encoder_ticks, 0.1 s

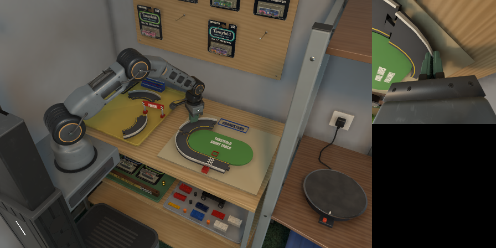R joints 25 58 73 0 48 -167, 568 -236 45, 0 0 -100, 61 79 0, 4. Torso joints 512. Base. Camera -428 -750 975, 66 37 -65, 49 -87 0
2332,2711,2883,2051,2599,144,4,512,0,0,2048

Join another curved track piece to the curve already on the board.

2332,2709,2887,2050,2597,145,4,512,0,0,2048
